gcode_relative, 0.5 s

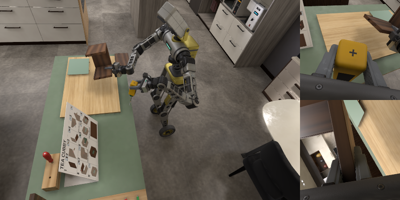R 607 -43 1018, 80 -52 -30, -14 33 -93, 16. L 484 320 1178, 73 -50 -47, -57 -82 0, 42. Base. Camera 709 1097 2019, -27 -58 -77, -95 30 11

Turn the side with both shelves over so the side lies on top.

T1 G91 G1 X-4.8 Y-18.8 Z8.5 A-16.9 B2.5 C2.6 S0.8
T2 G91 G1 X0.0 Y0.0 Z0.0 A0.0 B0.0 C0.0 S31.9
